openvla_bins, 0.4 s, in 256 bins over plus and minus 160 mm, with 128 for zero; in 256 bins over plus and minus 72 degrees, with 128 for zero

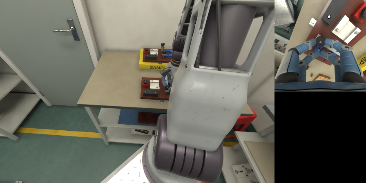R 185 -33 662, 0 67 75, -52 -64 57, 21, tips 19 -17 146, 18 19 146, -18 6 143, -18 -7 143. Base. Camera 543, 0 -67 -74

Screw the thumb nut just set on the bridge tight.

127 138 120 128 188 196 12 128 128 128 128 128 128 128 128 128 128 128 128 128 128 128
